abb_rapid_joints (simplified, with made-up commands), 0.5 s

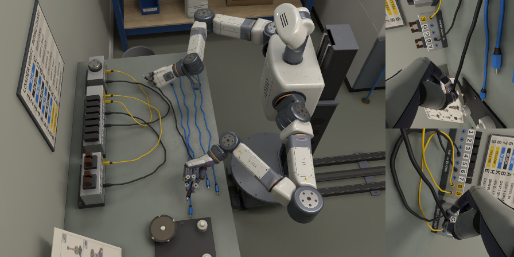R joints 82 31 -81 114 20 -84 14, 618 -84 87, 66 -52 -55, 65 76 6, 0, tips 13 36 124, 16 56 126, 7 44 67, -10 41 59, -22 40 53. L joints 117 90 -115 141 30 -82 14, 454 441 88, 26 79 -55, -94 33 4, 0, tips 15 -37 125, 16 -57 126, 7 -44 67, -10 -42 59, -21 -40 54. Torso joints 520. Base. Camera 443 1031 1322, 0 -57 -82, -100 3 -2
T_ROB_R: MoveAbsJ [81.8,30.7,-80.8,114.5,20.4,-84.1,13.8], v10, fine, tool0;
T_ROB_R: g_MoveTo 0.0;
T_ROB_R: Set_thumb [13.2,36.4,124.3];
T_ROB_R: Set_index [15.9,56.4,126.1];
T_ROB_R: Set_middle [6.6,43.7,66.8];
T_ROB_R: Set_ring [-9.6,41.4,58.7];
T_ROB_R: Set_little [-21.8,40.5,53.4];
T_ROB_L: MoveAbsJ [117.1,89.5,-114.6,140.6,30.0,-82.1,14.0], v10, fine, tool0;
T_ROB_L: g_MoveTo 0.0;
T_ROB_L: Set_thumb [14.7,-37.5,124.6];
T_ROB_L: Set_index [15.8,-57.3,126.0];
T_ROB_L: Set_middle [6.6,-43.9,66.5];
T_ROB_L: Set_ring [-9.6,-41.6,59.1];
T_ROB_L: Set_little [-21.1,-40.2,53.9];
Set_torso [519.9];
Set_base [0.0,0.0,0.0];

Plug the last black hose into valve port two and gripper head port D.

T_ROB_R: MoveAbsJ [84.3,24.6,-79.6,103.0,29.6,-68.1,2.2], v200, fine, tool0;
T_ROB_R: Set_thumb [15.2,44.2,122.6];
T_ROB_R: Set_index [17.4,47.6,123.0];
T_ROB_R: Set_middle [6.5,43.7,66.5];
T_ROB_R: Set_ring [-10.0,42.1,58.0];
T_ROB_R: Set_little [-20.9,40.8,52.9];
T_ROB_L: MoveAbsJ [117.3,82.8,-111.2,124.3,47.5,-61.8,-11.8], v200, fine, tool0;
T_ROB_L: Set_thumb [16.2,-50.2,120.5];
T_ROB_L: Set_index [18.0,-44.6,121.5];
T_ROB_L: Set_middle [6.6,-44.9,63.8];
T_ROB_L: Set_ring [-10.2,-43.3,56.0];
T_ROB_L: Set_little [-21.3,-41.7,51.4];
Set_torso [521.1];
Set_base [-0.2,0.0,0.0];
